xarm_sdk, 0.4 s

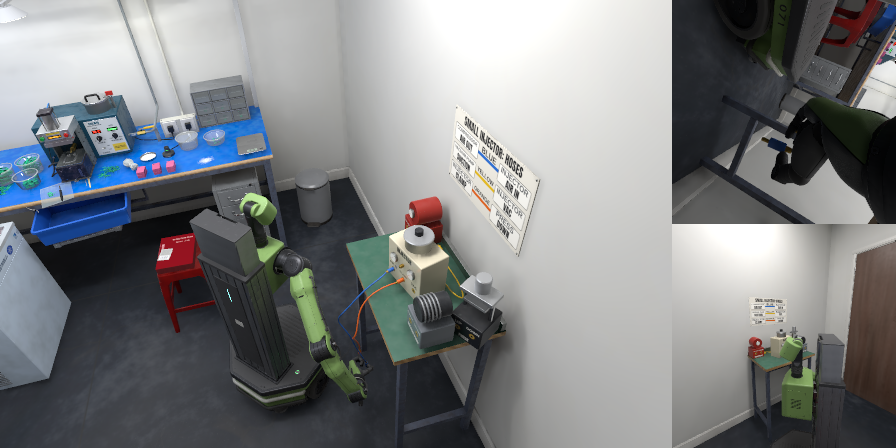R 104 -466 326, 94 -17 -31, 14 98 -13, 15, tips 17 26 106, 17 68 108, 7 44 74, -10 40 66. Base. Camera -827 -1073 2131, 61 46 -65, 55 -83 -7
arm.set_servo_cartesian([103.6, -466.1, 326.3, -157.2, 70.6, -166.5])
arm.set_gripper_position(129)
arm.move_thumb(17.3, 26.4, 106.1)
arm.move_index(17.0, 68.1, 108.2)
arm.move_middle(6.6, 43.9, 74.5)
arm.move_ring(-10.3, 39.8, 65.5)
base.move(0.0, 0.0, 0.0)

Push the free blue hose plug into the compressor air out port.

arm.set_servo_cartesian([114.5, -469.8, 318.3, -158.0, 69.6, -168.6])
arm.set_gripper_position(130)
arm.move_thumb(17.4, 26.4, 106.0)
arm.move_index(16.8, 68.6, 107.9)
arm.move_middle(6.6, 43.9, 74.6)
arm.move_ring(-10.3, 39.8, 65.6)
